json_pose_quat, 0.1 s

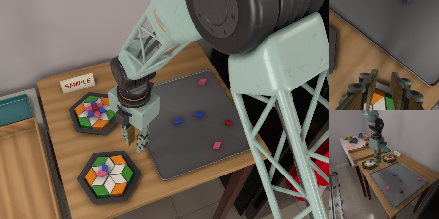R 723 159 84, 0 1 -100, -87 -50 -1, 29. Camera 184 319 1026, 53 -25 -81, -38 -92 4
{"arm": {"position": [0.723, 0.159, 0.084], "rotation": [0.006, -0.865, 0.502, 0.005], "gripper": 0.029}}

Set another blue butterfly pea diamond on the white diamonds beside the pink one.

{"arm": {"position": [0.741, 0.106, 0.083], "rotation": [0.002, -0.882, 0.471, 0.000]}}
